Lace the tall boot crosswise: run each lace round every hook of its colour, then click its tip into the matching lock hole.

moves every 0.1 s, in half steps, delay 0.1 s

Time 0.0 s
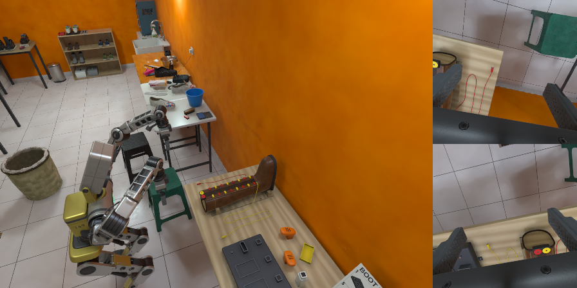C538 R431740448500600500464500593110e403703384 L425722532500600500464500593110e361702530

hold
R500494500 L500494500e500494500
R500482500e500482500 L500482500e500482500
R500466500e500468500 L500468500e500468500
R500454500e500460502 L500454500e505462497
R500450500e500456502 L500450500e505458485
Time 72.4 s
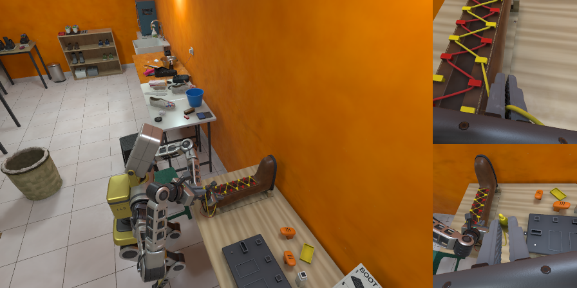C538 R486684411563557553564500423011e444717350 L508778482565564541538519410003e458719526

R481484573498496504500 L486448587479476488500
R483492581498496504500 L485466595479474488500
R483506583495496506500 L483480597479474486500
R484522585495496506500 L481500597477474486500
R484534587498494504500e514476525 L482516593477474486500
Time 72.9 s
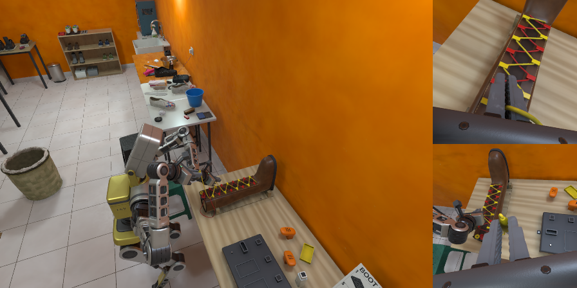C538 R482684434559562552567500425011e450706358 L504771507563565542560494420003e450716552

R484548587498494504500 L480534585479474486500
R483560581496496504500 L477548576479476486500e468530565
R483566573496496504500 L478566564481478488500e475538554
R480568562498496504500 L479576552483482490500e482546539
R478564546498496504500 L481580532487486493500
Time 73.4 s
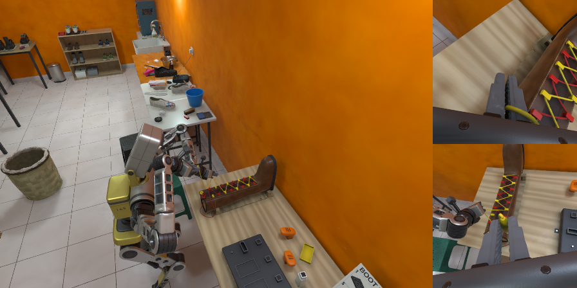C538 R477701455554565552570500428011e454702365 L498786527562566543573471438003e443726568

R475556532495494506500 L477574514490490495500
R474544516495494506500 L459550492
R474532504496496504500 L440522475
R477514488496496504500 L433502460502504502500e520502474
R482498478496496504500 L438488452505506507500
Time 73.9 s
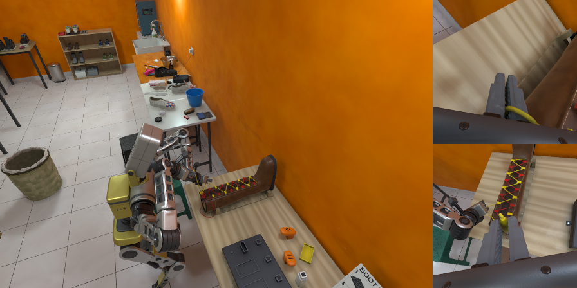C538 R470712458549570552573500431011e456703365 L486796523562566543575467443004e446734567

R489482465495496506500 L462454452509510509500
R496468455495496506500 L488422457513514511500
R505460446496496504500 L514414453515518511500e508426459
R516456439496496504500 L533420443517520514500e507414444
R524458432496496504500 L544432430519522514500e508420428
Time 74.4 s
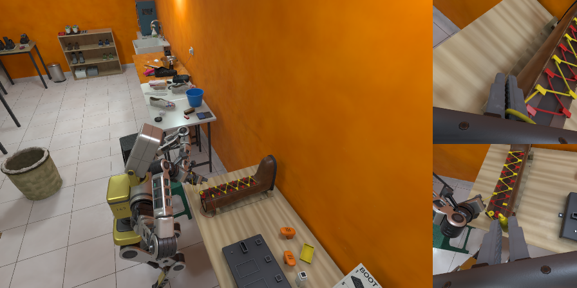C538 R471703445544574551575501434011e453706360 L486778510561567543570482430003e450719555

R526466434496498502500 L547448426517522514500e509436422
R516482459 L529468448509514509500
R505494488498500500500 L510486479
R500500502
L500498496500502500500
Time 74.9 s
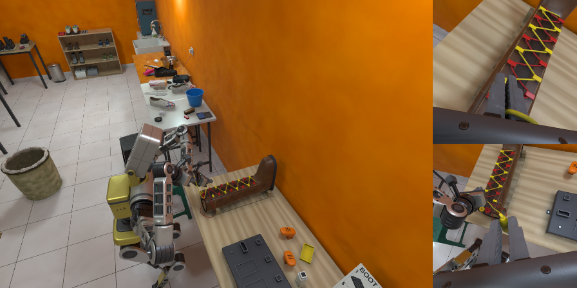C538 R475699436542576550576500435011e452708358 L492771501561567542563492423003e451711545

hold
hold
hold
R515498471498498502500 L522492462509510507500
R531498443498496504500 L545490426519520514500
